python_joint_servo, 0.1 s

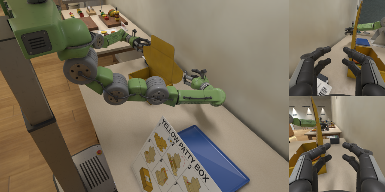R joints 26 41 27 13 125 -123 33, 674 -208 992, 27 96 -10, 96 -27 0, 30, tips 18 -23 147, 18 22 147, -18 23 146, -18 -23 146. L joints 26 39 28 16 126 -122 34, 673 209 993, 28 -95 -10, -96 -28 0, 30, tips 18 23 147, 18 -23 146, -18 -23 147, -18 23 147. Torso joints 670. Base. Camera -75 -823 1618, 44 63 -65, 82 -57 0
right.servo_j([0.450, 0.720, 0.473, 0.234, 2.186, -2.141, 0.577])
right.gripper.move(0.030)
right.move_thumb(0.018, -0.023, 0.147)
right.move_index(0.018, 0.022, 0.147)
right.move_middle(-0.018, 0.023, 0.146)
right.move_ring(-0.018, -0.023, 0.146)
left.servo_j([0.453, 0.687, 0.488, 0.275, 2.193, -2.138, 0.597])
left.gripper.move(0.030)
left.move_thumb(0.018, 0.023, 0.147)
left.move_index(0.018, -0.023, 0.146)
left.move_middle(-0.018, -0.023, 0.147)
left.move_ring(-0.018, 0.023, 0.147)
torso.move(0.670)
base.move(0.000, 0.000, 0.000)

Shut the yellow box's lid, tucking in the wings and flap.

right.servo_j([0.478, 0.417, 0.744, 0.369, 2.174, -2.082, 0.647])
right.move_thumb(0.018, -0.022, 0.147)
right.move_index(0.018, 0.023, 0.147)
right.move_middle(-0.018, 0.023, 0.147)
right.move_ring(-0.018, -0.023, 0.147)
left.servo_j([0.480, 0.396, 0.723, 0.433, 2.178, -2.075, 0.665])
left.move_middle(-0.018, -0.024, 0.147)
left.move_ring(-0.018, 0.022, 0.146)
torso.move(0.674)
